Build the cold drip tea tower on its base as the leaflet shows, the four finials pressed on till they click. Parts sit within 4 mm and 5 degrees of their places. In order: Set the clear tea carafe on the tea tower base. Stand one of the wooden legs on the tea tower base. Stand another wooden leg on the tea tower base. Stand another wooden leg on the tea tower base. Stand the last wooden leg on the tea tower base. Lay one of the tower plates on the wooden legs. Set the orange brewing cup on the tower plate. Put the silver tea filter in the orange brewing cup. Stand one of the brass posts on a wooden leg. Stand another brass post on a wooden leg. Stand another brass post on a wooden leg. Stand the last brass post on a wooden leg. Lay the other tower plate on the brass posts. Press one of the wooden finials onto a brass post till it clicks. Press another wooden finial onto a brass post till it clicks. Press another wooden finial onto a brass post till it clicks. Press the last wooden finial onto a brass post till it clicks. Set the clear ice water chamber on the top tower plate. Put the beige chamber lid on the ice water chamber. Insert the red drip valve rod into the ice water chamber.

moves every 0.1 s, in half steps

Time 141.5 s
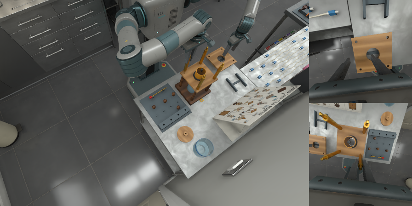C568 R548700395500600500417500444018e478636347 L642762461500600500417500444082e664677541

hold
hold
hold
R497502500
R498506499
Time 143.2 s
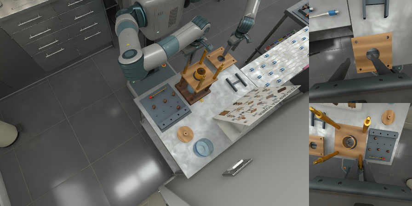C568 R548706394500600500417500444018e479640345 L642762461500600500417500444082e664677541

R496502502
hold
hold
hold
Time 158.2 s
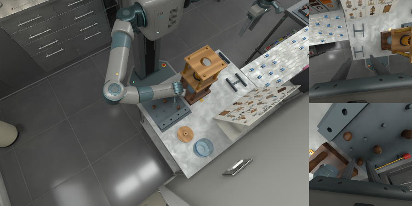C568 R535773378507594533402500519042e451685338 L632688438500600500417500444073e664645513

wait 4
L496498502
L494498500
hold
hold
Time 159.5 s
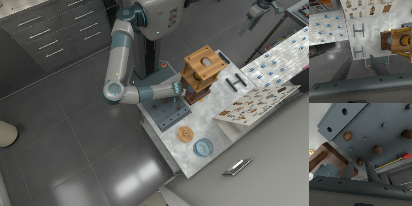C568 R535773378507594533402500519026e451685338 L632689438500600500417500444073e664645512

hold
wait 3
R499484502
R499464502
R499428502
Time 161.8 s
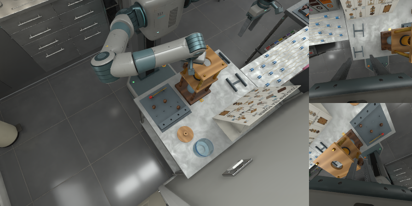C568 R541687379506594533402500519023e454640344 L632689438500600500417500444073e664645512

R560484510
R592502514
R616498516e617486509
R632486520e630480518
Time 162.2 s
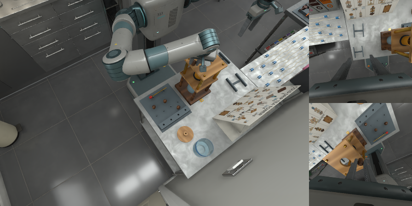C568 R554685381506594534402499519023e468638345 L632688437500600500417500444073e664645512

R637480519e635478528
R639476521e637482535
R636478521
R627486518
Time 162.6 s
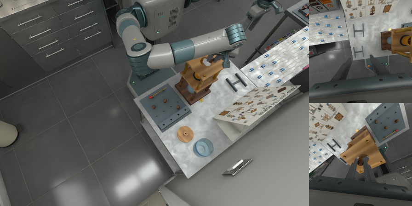C568 R576682384506594534402499519023e490634350 L632689438500600500417500444073e664645512

R613498517
R583514511
R553524506
R524528503
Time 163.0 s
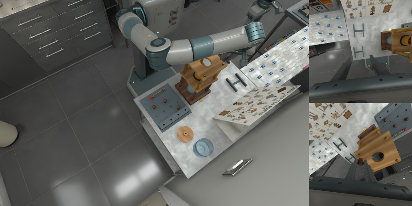C568 R592682386506594534402499519023e505636355 L632689438500600500417500444073e664645512

R507522501
R499516502
R497510500
hold
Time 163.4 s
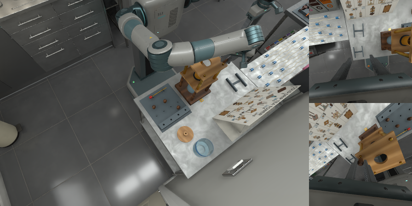C568 R594686386507594533402500519023e506637355 L632689438500600500417500444073e664645512

hold
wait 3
R496498502
hold
R494498500
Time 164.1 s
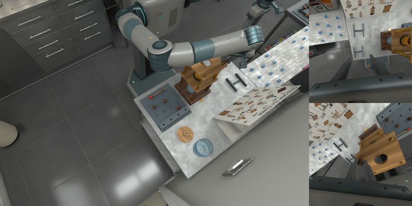C568 R594687386506594533402500519023e506638355 L632689438500600500417500444073e664645512

hold
hold
R496498502
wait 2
R497500500
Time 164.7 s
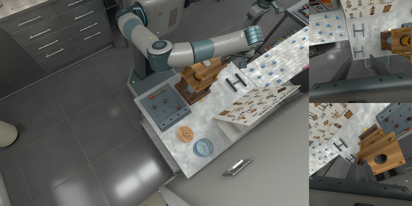C568 R594687386506594533402500519023e505638354 L632689438500600500417500444073e664645512

R498504499
R498508499
R498510499
R498512499
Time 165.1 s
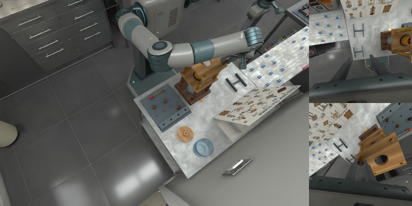C568 R594688386506594533402500519023e506638354 L632689438500600500417500444073e664645512

R497512500
R497512500
R497512500
R497512500
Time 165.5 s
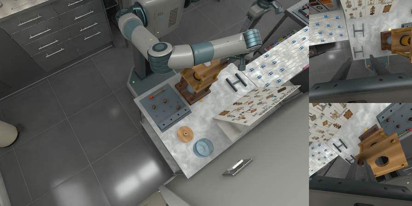C568 R594690386506594533402500519023e506640354 L632689438500600500417500444073e664645512

R496512502
R496512502e503502500
R496512502
R497516500
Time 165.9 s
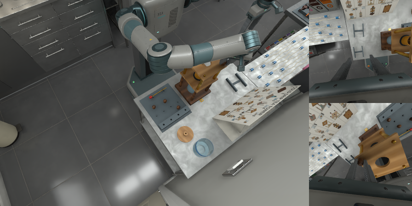C568 R594691386507594534402501519023e505640354 L632688438500600500417500444073e664645512

R497520500
hold
R497520500
hold
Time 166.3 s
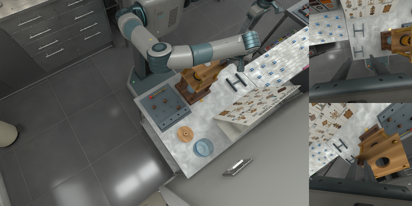C568 R594692386507594534402501519024e505640353 L632689438500600500417500444073e664645512

hold
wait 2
R496506502
R496498502499500502517
hold
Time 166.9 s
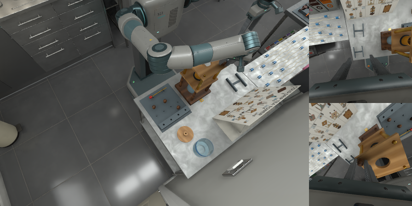C568 R594693386507594534402500519040e505640353 L632689438500600500417500444073e664645512

hold
R496494502
hold
hold
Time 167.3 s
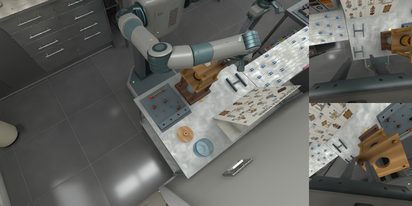C568 R594692386507594533402500519040e505640354 L632688438500600500417500444073e664645512

hold
hold
hold
R496480502
R494462500
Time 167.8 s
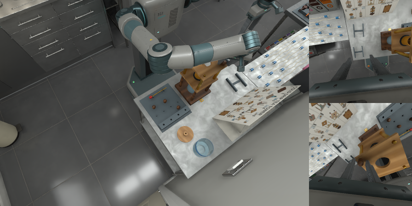C568 R594692386506594533402500519040e505640354 L632689438500600500417500444073e664645512

R484436494
R471424488500498500500
R451438473493486499500
R434464463487470497500
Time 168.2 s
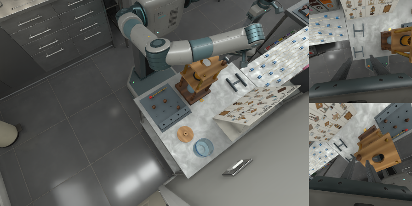C568 R592683385506594533402500519040e503635355 L632689438500600500417500444073e664645512

R416492453481460497500e448492484
R403508444480454496500e432500475
R394518439479454497500e422506471
R388520437479452497500e416512469
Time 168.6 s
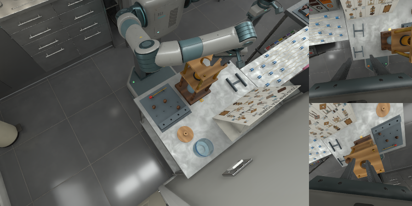C568 R577682376502597523400504494040e492634351 L632689438500600500417500444073e664645512

R391520439479452497500e416514472
R397520442479454497500e418516476
R409516447481460497500e425516479
R417514452486466498500e429516483
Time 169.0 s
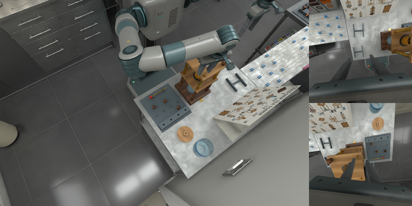C568 R561685366500599512405504468040e478636346 L632689438500600500417500444073e664645512

R431518461487474499500e441518485
R443532468490478499500
R454564476493484499500
R463600481494486500500
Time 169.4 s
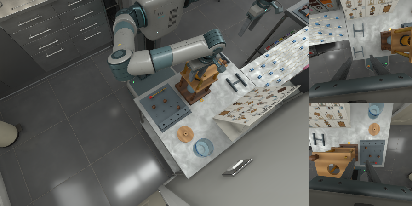C568 R551690360500600506411502455040e468640344 L632688438500600500417500444073e664645512

R469628484494488500500e467568477
R472642486494490500500
R475644489496490499500
R475646489496490499500
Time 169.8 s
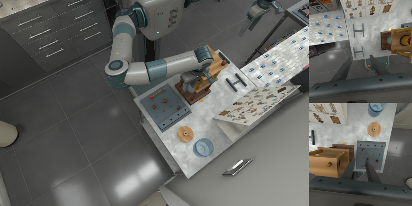C568 R546712357499600503413501450040e463651340 L632689438500600500417500444073e664645512

R478646489496490499500
R478646489496492499500e482580487
R481646491497492497500e482578490
R483644493497494497500e485576492
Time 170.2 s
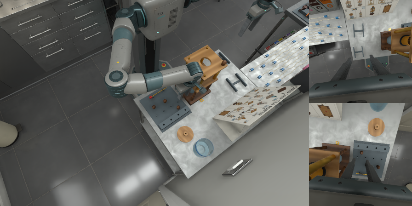C568 R543736355499600501416500445040e460664338 L632689438500600500417500444073e664645512

R487634497e497576495
R493620499e505568497
R496590502
R496564502
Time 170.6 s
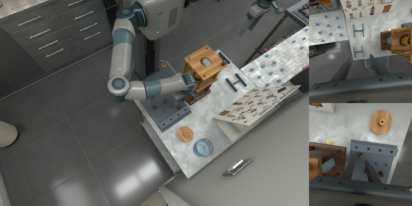C568 R542754354500600500417500444040e460675337 L632688438500600500417500444073e664645512

R499534502
R497518500
R499508502
hold
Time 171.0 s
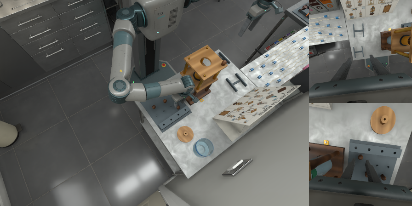C568 R542761354500600500417500444040e460678337 L632689438500600500417500444073e664645512

hold
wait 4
R500498500
hold
hold
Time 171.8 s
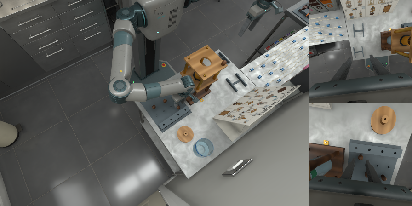C568 R542761354500600500417500444040e460678337 L632689438500600500417500444073e664645512

R499498502
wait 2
R499512502
R500528500
R500552500
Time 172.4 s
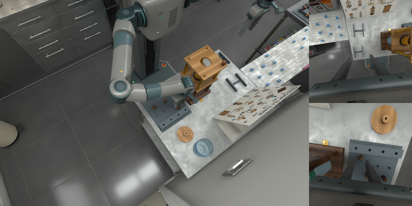C568 R542764354500600500417500444040e460679337 L632689438500600500417500444073e664645512

R498566499
R498562499499500502500
R497548500
hold
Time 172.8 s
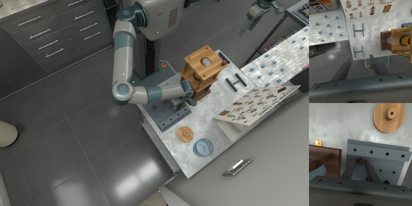C568 R542773354499600500417499444040e462685337 L632689438500600500417500444073e664645512

R499512502
hold
hold
hold
R497498500500500500474
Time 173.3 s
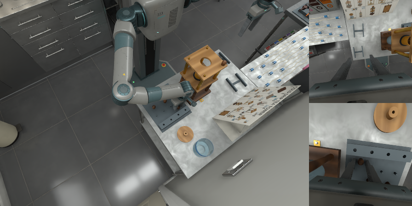C568 R542774354500600500417499444040e462686337 L632689438500600500417500444073e664645512

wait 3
R499498502
hold
hold
R499480502
